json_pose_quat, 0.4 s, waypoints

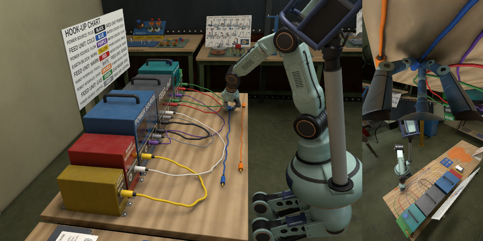R 343 -301 18, 12 -41 -90, 99 4 11, 9, tips 0 -26 146, 6 2 148, -6 2 147. Base. Camera 279 1212 719, 19 -87 -46, -98 -19 -5
{"arm": {"position": [0.343, -0.301, 0.018], "rotation": [0.191, 0.684, 0.696, -0.106], "gripper": 0.009, "thumb": [0.000, -0.026, 0.146], "index": [0.006, 0.002, 0.148], "middle": [-0.006, 0.002, 0.147]}, "base": [0.000, 0.000, 0.000]}

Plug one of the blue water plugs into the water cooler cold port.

{"arm": {"position": [0.344, -0.301, 0.022], "rotation": [0.192, 0.685, 0.695, -0.104], "gripper": 0.033, "thumb": [0.000, 0.003, 0.131], "index": [-0.031, -0.018, 0.112], "middle": [0.029, -0.017, 0.113]}}
